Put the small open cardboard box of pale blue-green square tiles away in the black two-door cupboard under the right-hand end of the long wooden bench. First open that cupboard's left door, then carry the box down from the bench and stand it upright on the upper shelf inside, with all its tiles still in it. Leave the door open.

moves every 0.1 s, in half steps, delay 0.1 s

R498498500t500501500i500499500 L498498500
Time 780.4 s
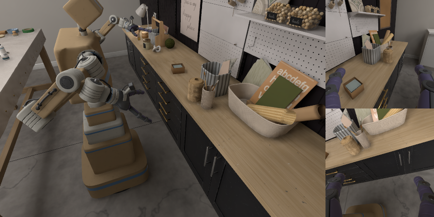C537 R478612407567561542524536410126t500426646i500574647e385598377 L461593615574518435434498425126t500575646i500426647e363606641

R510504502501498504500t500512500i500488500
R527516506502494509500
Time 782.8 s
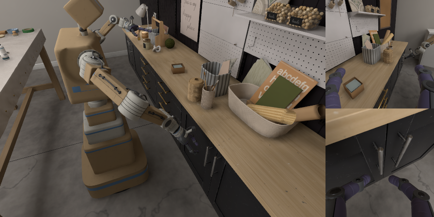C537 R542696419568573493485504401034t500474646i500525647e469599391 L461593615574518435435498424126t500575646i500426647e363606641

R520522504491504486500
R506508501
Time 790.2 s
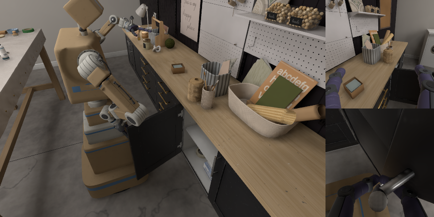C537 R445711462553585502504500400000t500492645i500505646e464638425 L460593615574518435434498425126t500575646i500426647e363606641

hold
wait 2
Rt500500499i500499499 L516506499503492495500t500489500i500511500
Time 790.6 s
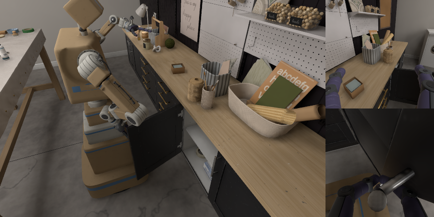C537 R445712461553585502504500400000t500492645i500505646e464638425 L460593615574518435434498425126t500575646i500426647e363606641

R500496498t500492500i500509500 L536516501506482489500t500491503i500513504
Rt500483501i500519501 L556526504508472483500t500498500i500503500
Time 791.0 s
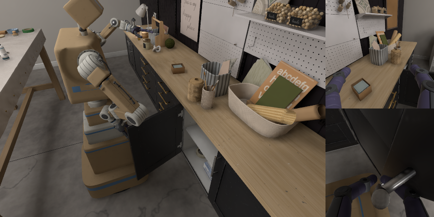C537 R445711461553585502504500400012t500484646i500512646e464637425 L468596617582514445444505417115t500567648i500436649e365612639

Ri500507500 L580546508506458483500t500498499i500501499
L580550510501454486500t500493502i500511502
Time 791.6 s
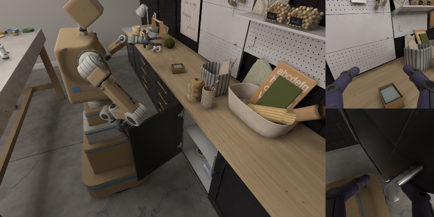C537 R445711461553585502504500400037t500473646i500526647e464637425 L495612622599502489489513401081t500552649i500455649e376636622

R478484499500500502500t500501500 L566564518485458523500
R465476501501500504500 L560564517484464536500
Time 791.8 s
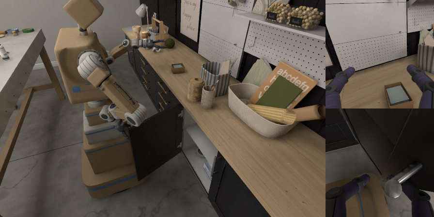C537 R443710462553585502504500400035t500474646i500526647e463638424 L505621626599509509508507401107t500563647i500439648e387642612

R460476506503502507500 L556560516483470543500
R463492519507506514500 L546550514482478549500
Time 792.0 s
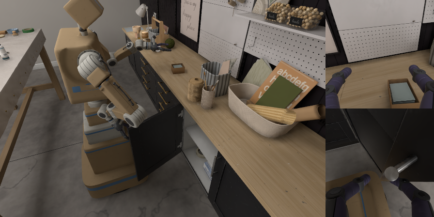C537 R441708462551586502504500400035t500474646i500525647e462639424 L510627627597519517517504402110t500564646i500437647e391641610

R473510529512508521500t500494500i500506500 L534540511483488554500
R479518541517510526500t500482500i500518499 L523526509485498552500
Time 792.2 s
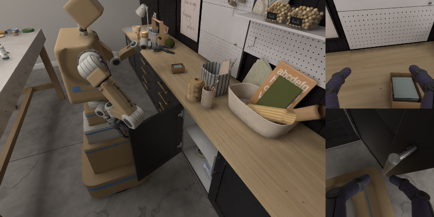C537 R437708464547588503501503400035t500474646i500525647e460640423 L515634629590537523525501403111t500564646i500437647e401638609

R486520548521510529500t500472500i500529499 L514514503488504547500
R491516555523506529500t500465500i500536500 L508506500490506537500
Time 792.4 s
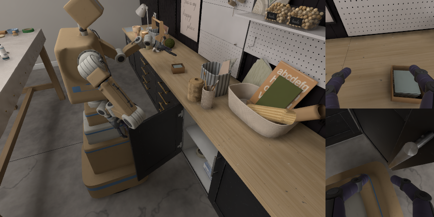C537 R434710468539592507497508400047t500467646i500531647e461640423 L518638631581555522526500403111t500564646i500437647e411631608

R495512562525504528500t500471500i500531500 L504500499492504527500
R502504570527502526500t500484499i500519499 L500498498495502515500
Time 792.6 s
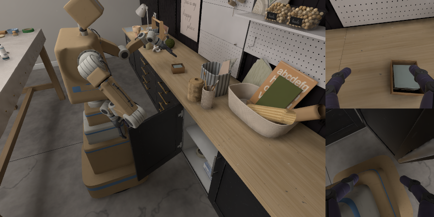C537 R433712474529595513493516401090t500446647i500552647e462638423 L519639631573566518523500403111t500564646i500437647e418624606

R509496575528500524500t500493499e546464526
R518488581528494522500e541460517
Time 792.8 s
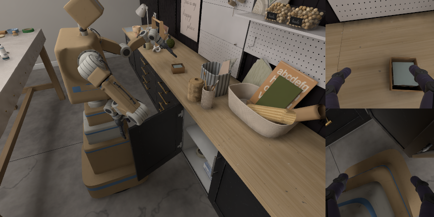C537 R433713484519595524489527404123t500430646i500570647e469634428 L519640630568571515522500403111t500564646i500437647e422621606

R528482583529490516500
R539474586531484510500
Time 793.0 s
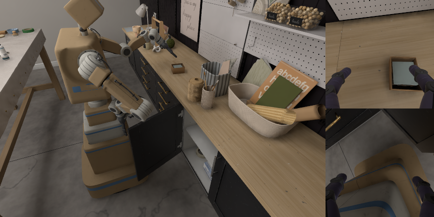C537 R434712491513594532489533406126t500429646i500571647e471632429 L519640630568572515523500403111t500564646i500437647e422621606

R548466582530480504500 L498498500
R554462575525476497500
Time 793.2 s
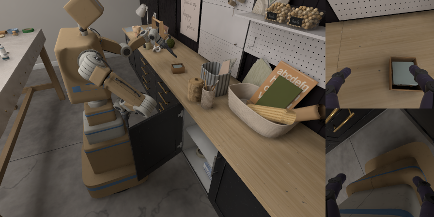C537 R438710501507590542492543410126t500428646i500571646e475628431 L519640630568572516523500403111t500564646i500437647e422620606

R559460570522474492500
R563458560517472487500
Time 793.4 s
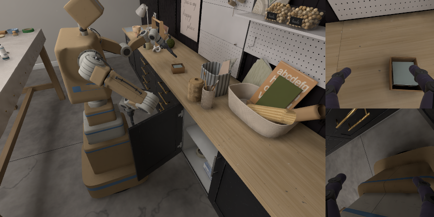C537 R444706509504586551500551414126t500428646i500571646e478624432 L519640630568572516523500403111t500564646i500437647e422620606

R565458552513472484500
R566458546510472480500
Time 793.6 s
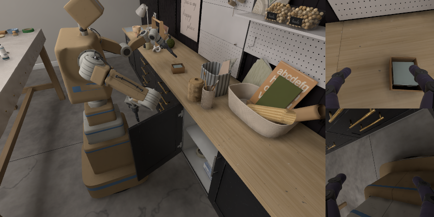C537 R451702516502582557511556418126t500428646i500571646e481620433 L519640631568572516523500403111t500564646i500437647e422620606

R567458541507472477500
R566458534505472477500e524448523
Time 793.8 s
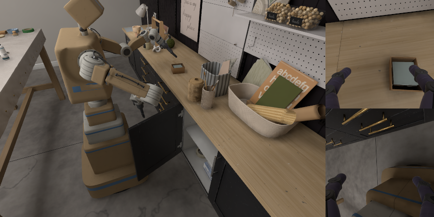C537 R460696523502580561528558423126t500428646i500571646e485612436 L519640630568572516523500403111t500564646i500437647e422621606

R563458530501474476500
R566458526499476473500
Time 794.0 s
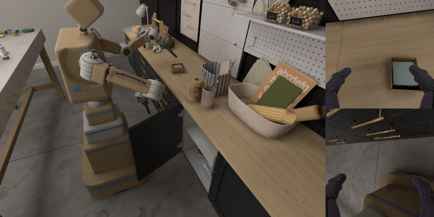C537 R466693526502579562537557427126t500428646i500571646e486609437 L519640630568572516523500403111t500564646i500437647e422621606

R566456524498476471500
R565454520498478471500
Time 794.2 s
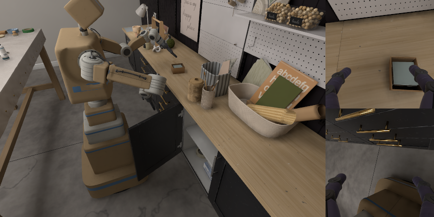C537 R475687529505578562552551431126t500428646i500571646e489602441 L519640631568572516523500403111t500564646i500437647e422621606

R568450518496480471500
R566450516494480470500
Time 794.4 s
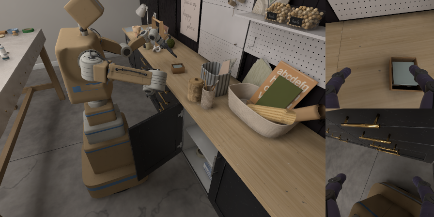C537 R480684531508578562561545435126t500428646i500571646e489599441 L519640631568572516523500403111t500564646i500437647e422621606

R567448514492480470500
R565444512492482470500
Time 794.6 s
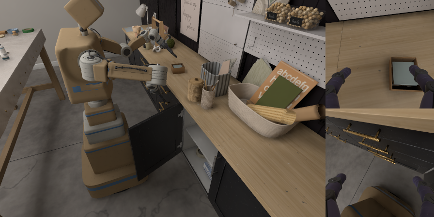C537 R488678533512579561570537439126t500428646i500571646e490593443 L519640631568572516523500403111t500564646i500437647e422621606

R565438512492482470500
R565434510490484469500
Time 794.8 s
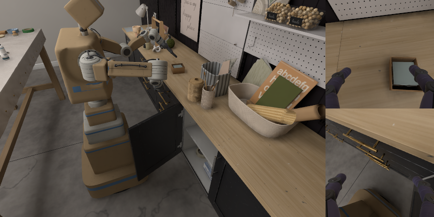C537 R495673534516579559578526443126t500428646i500571646e491588445 L519640631568572516523500403111t500564646i500437647e422621606

R564434507488486469500
R552446505491488476500
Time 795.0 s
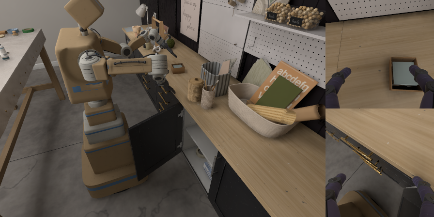C537 R503666535522579558584515448126t500428646i500571646e491582446 L519640631568572516523500403111t500564646i500437647e422621606

R536462503493490482500
R518478502
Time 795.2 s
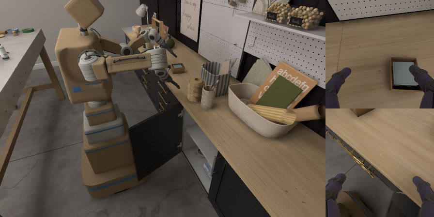C537 R510659536527579556588503453126t500428646i500571646e490575448 L519640631568572516523500403111t500564646i500437647e422621606

hold
hold
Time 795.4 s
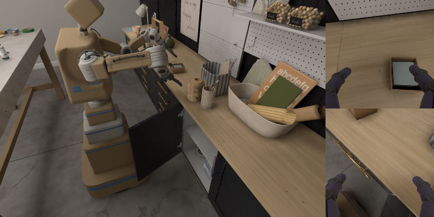C537 R512657536528578555589501454126t500428646i500571646e490575448 L519640631568572516523500403111t500564646i500437647e422621606

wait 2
L496496497
L495492497
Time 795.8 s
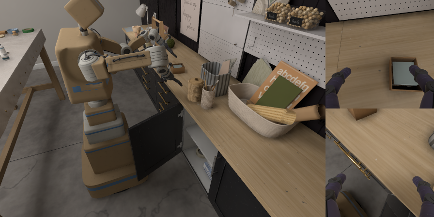C537 R512657536528578555589501454126t500428646i500571646e490575448 L519640631568572516523500403111t500564646i500437647e422621606

hold
hold
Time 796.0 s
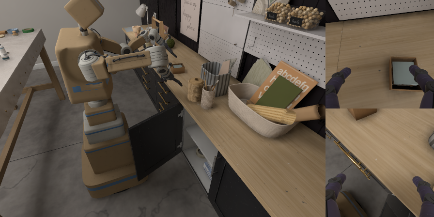C537 R512657536528578555589501454126t500428646i500571646e490575448 L519639630568572516523500403111t500564646i500437647e422621606

L496496497
hold
hold
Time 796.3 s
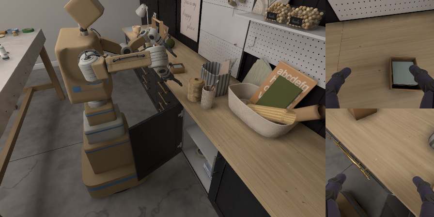C537 R512657536528578555589501454126t500428646i500571646e490575448 L519639630568572516523500403111t500564646i500437647e422621606

R496496499 L498496498
Re499496506 Le505498505
R498494500500500498500 L496494497
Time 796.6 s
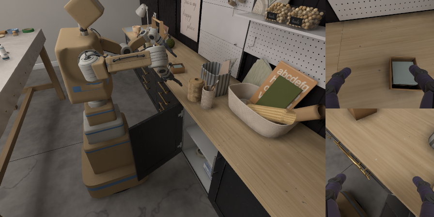C537 R512657536528578555589501454126t500428646i500571646e490575448 L519639630568572516523500403111t500564646i500437647e422621606

Re500506500 L496494499e510508502
Re501512496 Le515512499
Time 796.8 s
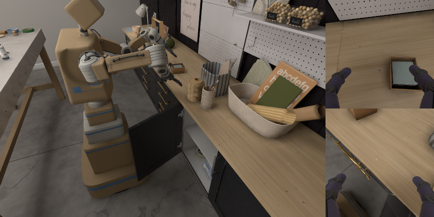C537 R512657536529578555589500454126t500428646i500571646e490574449 L519639630568571516523500403111t500564646i500437647e423622606

Re501514496 Le517516497
Re500512498 Le519512498
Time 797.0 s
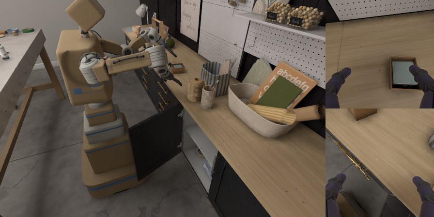C537 R512657536529578555589500454126t500428646i500571646e490575448 L518639630568572516523500403111t500564646i500437647e423623606

Re500514498 Le519516498
Re500516498 Le521516496
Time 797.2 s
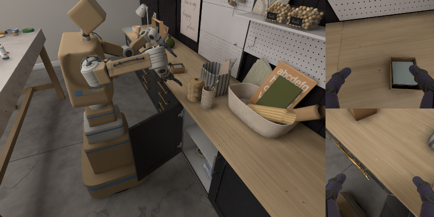C537 R512657536529578556589500454126t500428646i500571646e490576448 L519639630568572516523500403111t500564646i500437647e425625605

R498496498e498518498 Le521516496
Re498518498 Le521514496
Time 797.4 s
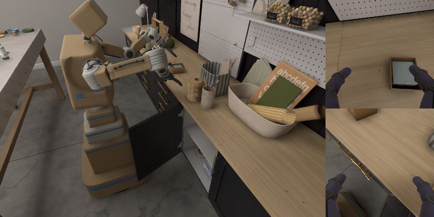C537 R512657536529578556589500454126t500428646i500571646e490578447 L519639630568571515523500403111t500564646i500437647e428627604

Re498518498 Le521514496
Re498518498 Le521514496
